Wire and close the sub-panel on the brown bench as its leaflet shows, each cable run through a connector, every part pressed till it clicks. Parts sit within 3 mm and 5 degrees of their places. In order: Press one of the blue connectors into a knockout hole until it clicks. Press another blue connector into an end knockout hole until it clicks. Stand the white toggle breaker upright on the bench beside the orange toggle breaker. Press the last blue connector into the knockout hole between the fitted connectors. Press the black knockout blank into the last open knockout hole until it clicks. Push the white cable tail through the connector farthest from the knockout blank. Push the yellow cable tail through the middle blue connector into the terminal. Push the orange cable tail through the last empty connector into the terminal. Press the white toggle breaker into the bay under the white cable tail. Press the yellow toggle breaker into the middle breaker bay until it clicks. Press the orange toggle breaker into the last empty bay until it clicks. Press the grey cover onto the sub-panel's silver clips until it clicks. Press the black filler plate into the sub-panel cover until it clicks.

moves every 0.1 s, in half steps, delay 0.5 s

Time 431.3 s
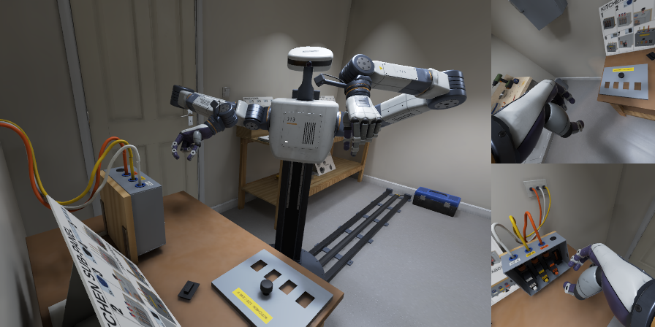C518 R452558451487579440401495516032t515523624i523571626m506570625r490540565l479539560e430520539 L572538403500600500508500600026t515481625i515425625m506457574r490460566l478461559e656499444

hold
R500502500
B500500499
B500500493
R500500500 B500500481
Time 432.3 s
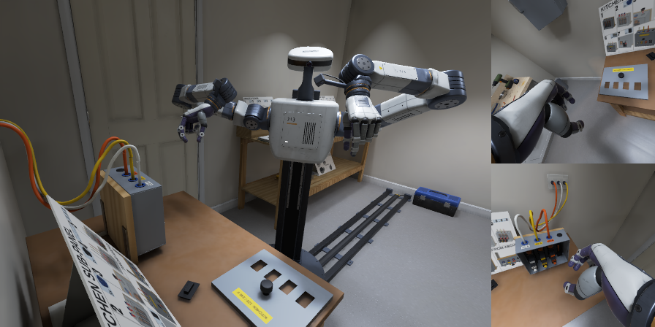C518 R455548457500587450400500500032t515523624i523571626m506570625r490540565l479539560e430520546 L570538403500600500509500600026t515481625i515425625m506457574r490460566l478461559e653499442

B500500422
B500500420
B500500421
B500500425
B500500433
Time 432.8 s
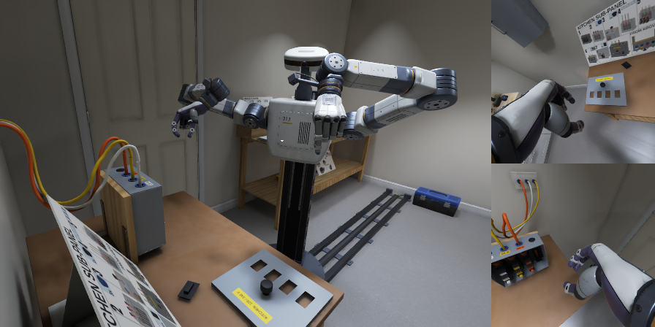C518 R441548481490587451402500519032t515523624i523571626m506570625r490540565l479539560e434520576 L543538405500600500528500596026t515481625i515425625m506457574r490460566l478461559e631499427

B500500441
B500500453
B500500465
B500500480
hold
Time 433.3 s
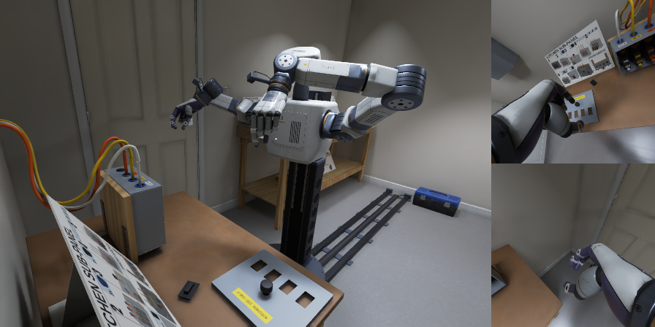C518 R429549519477586455411500545032t515523624i523571626m506570625r490540565l479539560e448520612 L507538418500600500553500585026t515481625i515425625m506457574r490460566l478461559e598499416

hold
hold
hold
hold
hold
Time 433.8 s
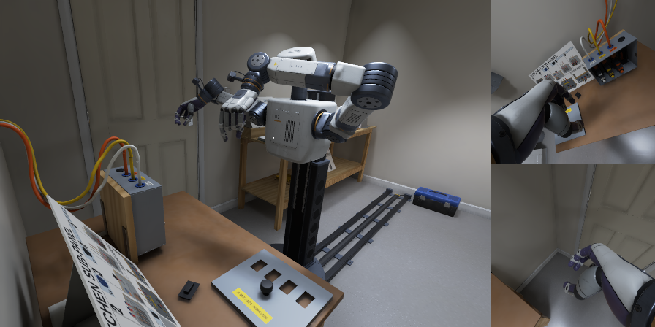C518 R427549538472586458417500556032t515523624i523571626m506570625r490540565l479539560e456520625 L491538428500600500564500577026t515481625i515425625m506457574r490460566l478461559e584499414

Lt500502500i500497501m500500502
Lt500510501i501488502m499500516
Lt500521501i502479501m498482539
Lt500526498i506476498m498449546
Lt500520497i504484497m500445532
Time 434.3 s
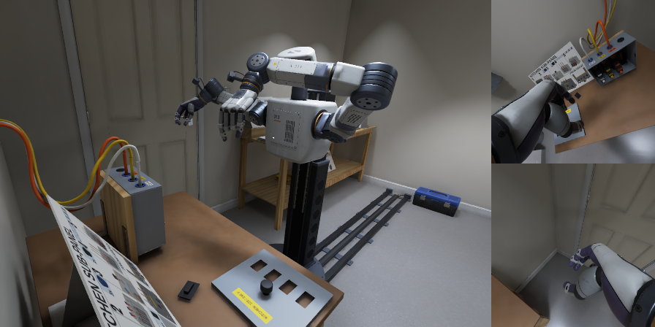C518 R428548538472587459417500556032t515523624i523571626m506570625r490540565l479539560e456520625 L492538428500600500563500577026t515481625i515425625m506457574r490460566l478461559e584499414

Li506490498m502460511
Lm502480500
hold
hold
L507516486499506502500t500488502i500510502m500507500
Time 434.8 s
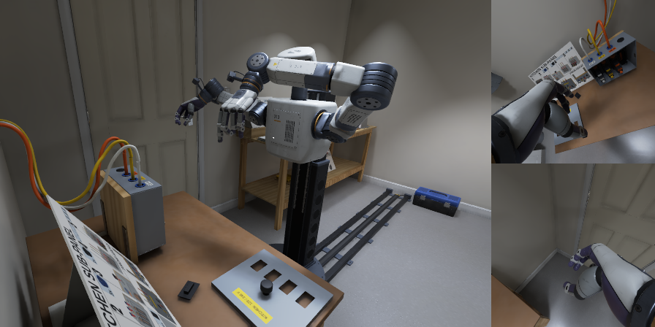C518 R428548538472587459417500556032t515523624i523571626m506570625r490540565l479539560e456520625 L492538428500600500564500577077t515505625i519400626m504424622r490460566l478461559e584499413

L514532467501510504500t500483501i500515501m500512500
L524552445501516504500i500514501m500512500
L529564432502520507500t500490500i500510500m500512500
L532572427502522507500t500487500i500511500m500512500
L530570428502520507500t500492500i500510500m500512500e571558485
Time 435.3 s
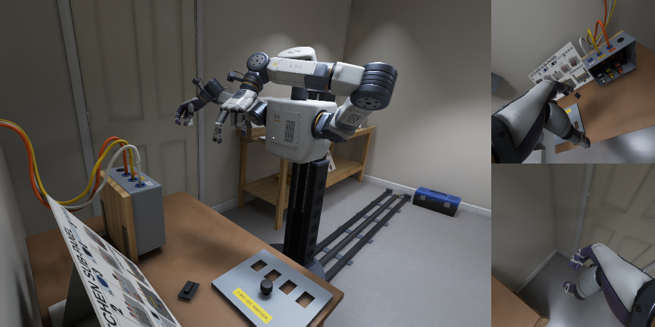C518 R427548538472587459417500556032t515523624i523571626m506570625r490540565l479539560e456520625 L492538428500600500564500577096t515512623i524394624m506394625r490460566l478461559e585500413

L530570428501516504500t500495500i500504500m500506500
L530568428501512504500t500497500i500504500m500505500
L531572426501510503500t500497500m500502500l501500500
L531572426503506503500t501483497i499509498m500508498r500499498l501500499
L531572426502502501500t501495499i500504499m500504499r500499500l501500500
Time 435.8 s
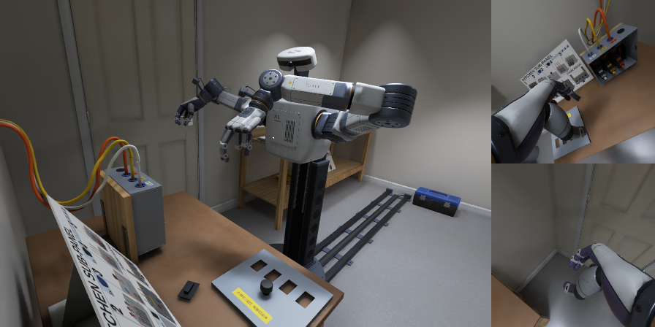C518 R428548538472587459417500556032t515523624i523571626m506570625r490540565l479539560e456520625 L497551414495600501574503567062t515491625i524414626m506413625r490460566l478461559e598512407

L530570428503498499500t500503500i500499500m501500500l500500501
L528570427502496494500r500500501e513516500
L528570427503494492500m500498501
L526570426504492489500
L528572427505490487500
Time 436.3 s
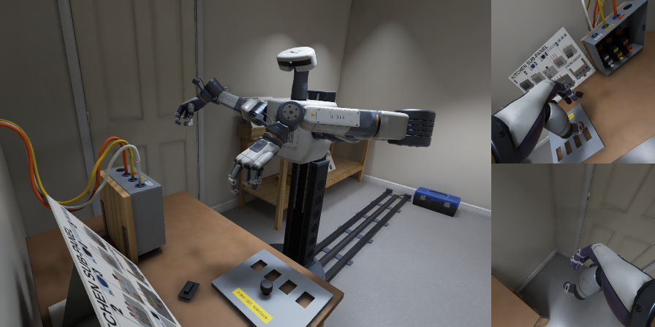C518 R428548538472587459417500556032t515523624i523571626m506570625r490540565l479539560e456520625 L505571394492600504581504559037t515477623i523426625m506424624r490460565l479461559e613526406

L526570426503488484500
L525566430503488484500
L521556442503490486500
L515540459501494490500
L509520480
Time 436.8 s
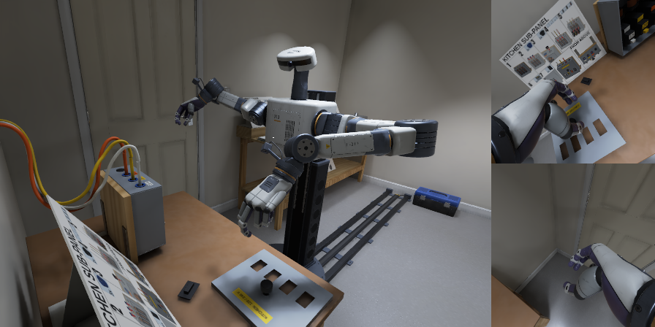C518 R428548538472587459417500556032t515523624i523571626m506570625r490540565l479539560e456520625 L513589375499600507578497563046t515483624i523423625m506422625r490460566l478461560e612531405

hold
hold
hold
hold
L498514499
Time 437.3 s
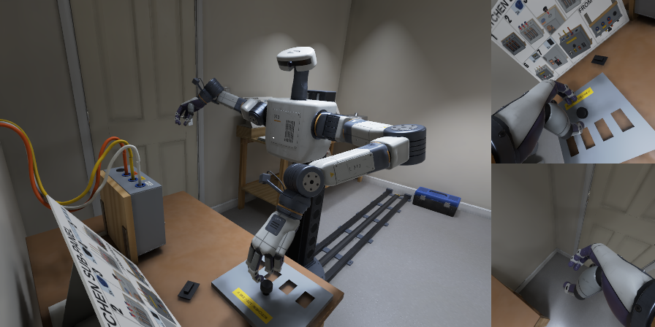C518 R427548538472587459417500556032t515523624i523571626m506570625r490540565l479539560e456520625 L518603361510599510572486568046t515483624i523423625m506422625r490460566l478461560e606534404

L497528501
L499542502e488504498
L499540502e490504499
L498532499e492506499
L498522499e494512498
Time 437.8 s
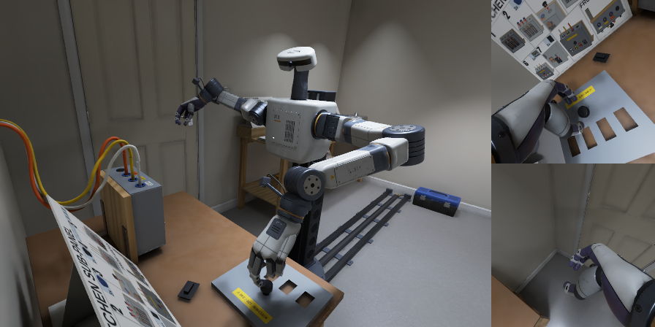C518 R428548538472587459417500556032t515523624i523571626m506570625r490540565l479539560e456520625 L518603361510599509572487568046t515483624i523423625m506422625r490460566l478461560e606535404

L500510500
hold
hold
hold
hold
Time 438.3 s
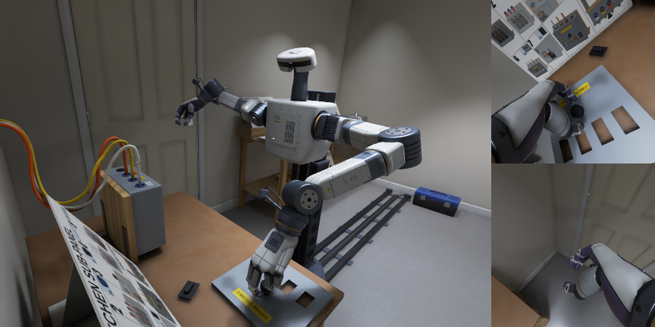C518 R427548538472587459417500556032t515523624i523571626m506570625r490540565l479539560e456520625 L518612361510599509572486568046t515483624i523423625m506422625r490460566l478461560e604537403

Lt500495500i500505500m500505500
hold
Lt500495500i500505500m500505500
Lt500496500i500505500m500505500
Li500505500m500505500
Lt500497500i500505500m500505500
Lt500497500i500505500m500505500
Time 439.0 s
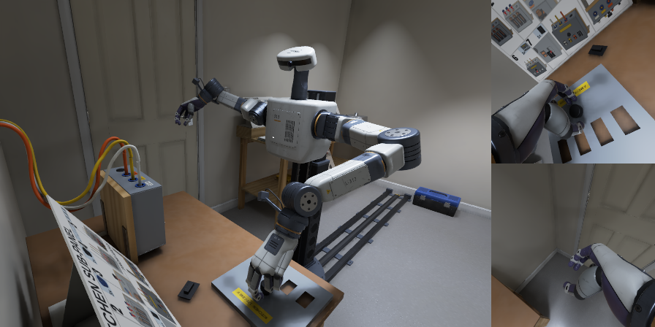C518 R428548538472587459417500556032t515523624i523571626m506570625r490540565l479539560e456520625 L518613361510599509572487568041t515481624i523425625m506425625r490460566l478461560e604537403

Lt500497500i500505500m500505500
Lt500497500i500499500m500500499
Lt500499501i500499500m500499500
Lt501490498i499506498m500506498r500500499l501500499
Lt502479494i499513497m500513496r500500497l501500497
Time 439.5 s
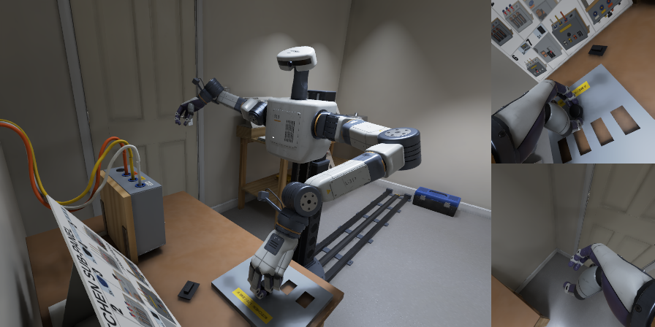C518 R428548538472587459417500556032t515523624i523571626m506570625r490540565l479539560e456520625 L518613361510599509572487568028t515476624i523433625m506433625r490460566l478461560e604537403

Lt503471488i498517494m499517493
Li498516495r500500497l501500497
Lt502471489i497516495m499516494r500500497l501500498
L500500500l500500498
Lr500500497l500500498
hold
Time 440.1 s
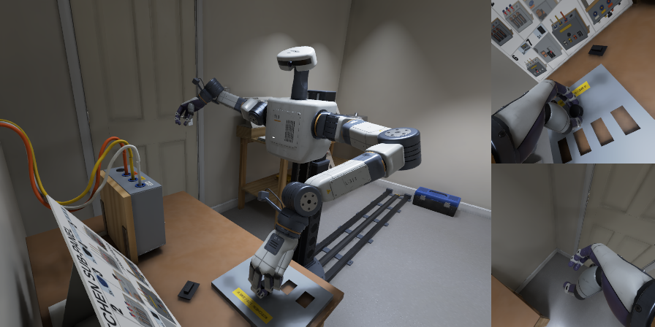C518 R428548538472587459417500556032t515523624i523571626m506570625r490540565l479539560e456520625 L518613361510599509572487568021t516472624i524436625m506436625r490460564l479461558e604537403

Lt503470488r500499497l500499498
hold
hold
Lr500499498l500499498
L503502499
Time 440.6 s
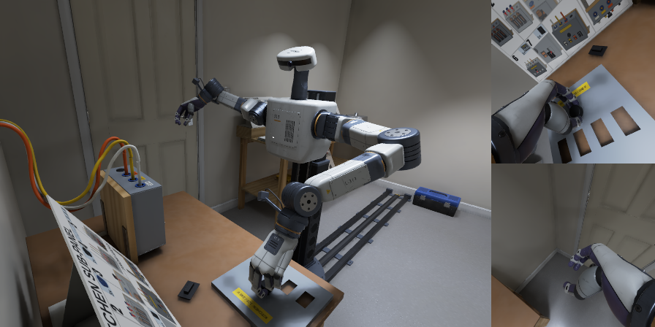C518 R427548538472587459417500556032t515523624i523571626m506570625r490540565l479539560e456520625 L518613361509599509572487568020t515472624i523437625m505437625r490460560l479460554e604537403

hold
Lm500515493r500498499
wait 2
L502486501
L502470501
L495442507494500506500
L489424513487500512500
L484418522480500520500t502471489r499500500
L479424529473500529500
L477438534470500532500
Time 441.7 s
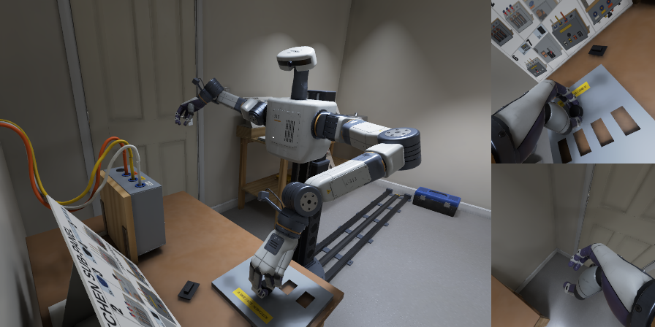C518 R427549537472587459417500556032t515523624i523571626m506570625r490540565l479539560e456520625 L519612361510599509572486568020t515472624i523437625m505437625r490457556l478459551e605536404

L471446539469500534500
L464458547470500532500e521508505
L455466554470500532500e506514500
L446474563469500534500e485522495
Re500500500 L440484568469500534500e467530491
